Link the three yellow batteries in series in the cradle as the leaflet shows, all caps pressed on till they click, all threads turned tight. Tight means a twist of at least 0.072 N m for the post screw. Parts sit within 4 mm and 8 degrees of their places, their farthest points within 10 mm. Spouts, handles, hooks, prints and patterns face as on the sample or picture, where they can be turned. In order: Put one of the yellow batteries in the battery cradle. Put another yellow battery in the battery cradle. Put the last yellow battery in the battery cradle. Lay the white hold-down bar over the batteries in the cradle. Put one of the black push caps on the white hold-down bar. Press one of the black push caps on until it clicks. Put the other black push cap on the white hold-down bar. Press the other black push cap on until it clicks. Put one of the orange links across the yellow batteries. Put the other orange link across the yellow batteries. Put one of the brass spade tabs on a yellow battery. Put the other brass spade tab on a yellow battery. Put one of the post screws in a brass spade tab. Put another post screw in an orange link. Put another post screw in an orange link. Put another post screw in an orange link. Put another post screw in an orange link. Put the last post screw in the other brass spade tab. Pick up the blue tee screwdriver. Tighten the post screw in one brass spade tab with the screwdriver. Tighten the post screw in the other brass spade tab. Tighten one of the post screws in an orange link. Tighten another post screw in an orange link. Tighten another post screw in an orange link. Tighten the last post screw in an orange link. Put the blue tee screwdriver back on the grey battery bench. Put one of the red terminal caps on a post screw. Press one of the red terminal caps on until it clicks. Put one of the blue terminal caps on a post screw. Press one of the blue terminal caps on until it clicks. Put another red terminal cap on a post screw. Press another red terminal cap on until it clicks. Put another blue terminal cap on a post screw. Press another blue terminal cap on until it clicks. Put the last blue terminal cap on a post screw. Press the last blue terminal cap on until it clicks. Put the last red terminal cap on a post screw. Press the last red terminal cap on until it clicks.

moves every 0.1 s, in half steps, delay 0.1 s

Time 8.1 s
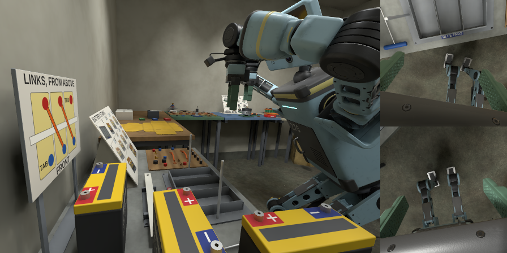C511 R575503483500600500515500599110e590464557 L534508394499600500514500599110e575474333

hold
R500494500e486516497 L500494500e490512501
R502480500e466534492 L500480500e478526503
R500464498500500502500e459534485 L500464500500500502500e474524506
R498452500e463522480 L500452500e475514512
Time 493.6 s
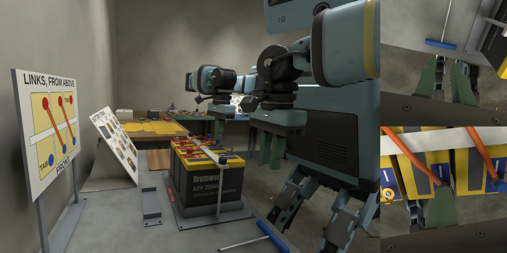C511 R527538408499600500460500592000e505484482 L546536342503600502471499596022e592470282

R500516500
R500502502500498498500
R493482516500496500500
R482464535500492500529
R470466560500488500500e525478574
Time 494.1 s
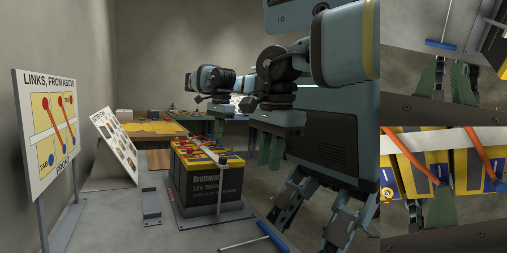C511 R526535410500600500458500591000e506483486 L545536342503600502471499596022e592471282

R463482580500484500500
R456492591500480500500
R452498595500480500500
R452504597502480500500
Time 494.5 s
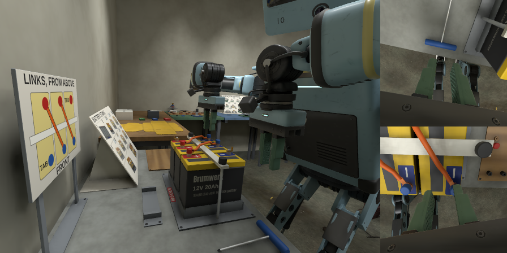C511 R517532428500600499446501584029e517483508 L545536342503600502471499596022e592471282

R454508597502478500500
R454518593502478500500
R456530589502478502500
R456542587500478502500
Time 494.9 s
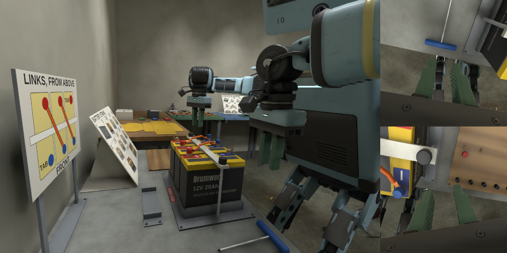C511 R507535449500600500434500575029e531485524 L545536342503600502471499596022e592471282

R458550585500480500500
R460554584502480500500
R458556583502478500500
R458556585500478500500
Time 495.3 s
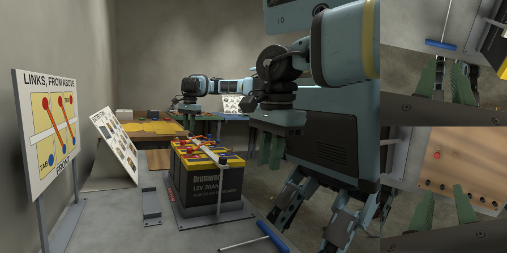C511 R498546468500600500423500563029e542487532 L545536342503600502471499596022e592471282

R460554584500478500500
R460554584500478502500
R458554583500478502500
R458554583502478500500
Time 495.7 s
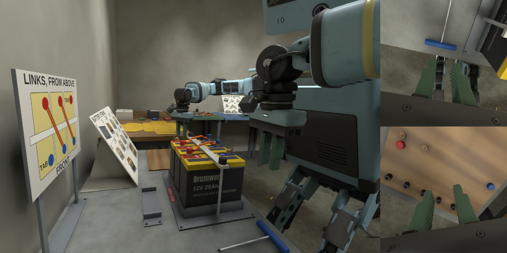C511 R489558486500600499413500550029e547487535 L545536342503600502471499596022e592471282

R460554584502480500500
R463550578500480500500
R467546568500482500500
R475534550500488502500
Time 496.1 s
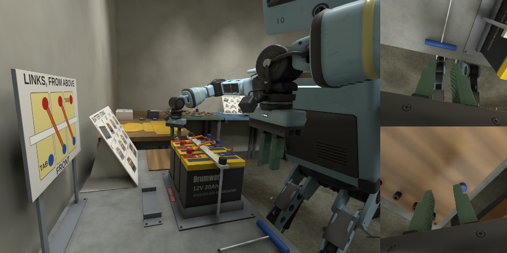C511 R480569504501600500407501536029e545488534 L545536342503600502471499596022e592471282

R484520531500492502500
R493508516
hold
hold
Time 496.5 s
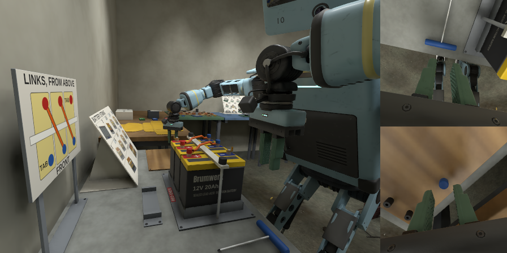C511 R477573510500600499405500531029e544488533 L545536342503600502471499596022e592471282

hold
hold
R500512500
R500528500
